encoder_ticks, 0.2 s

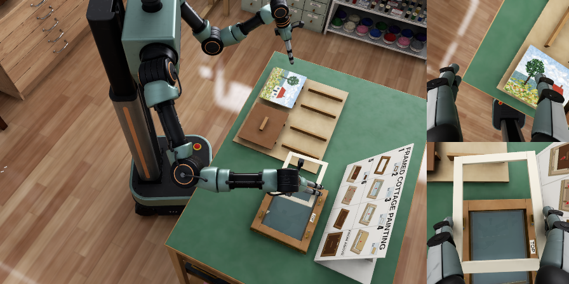R joints 16 51 81 75 -83 19, 545 -458 890, 33 39 -86, 88 -47 13, 126, tips 0 -83 141, 12 81 142, -12 84 140. L joints 29 -6 98 -5 -109 90, 595 196 919, 31 -2 -95, 0 -100 2, 126, tips 0 75 145, 12 -74 147, -12 -74 147. Torso joints 692. Base. Camera 248 -1096 2153, 0 55 -84, 100 -2 -2
2235,2625,2965,2900,1105,2268,126,0,-83,141,12,81,142,-12,84,140,2376,1975,3164,1989,811,3069,126,0,75,145,12,-74,147,-12,-74,147,692,0,0,2048

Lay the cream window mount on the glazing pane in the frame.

2233,2670,2891,2938,1093,2201,126,0,-76,144,12,76,145,-12,79,143,2377,1975,3164,1989,811,3069,126,0,75,145,12,-74,147,-12,-74,147,692,0,0,2048
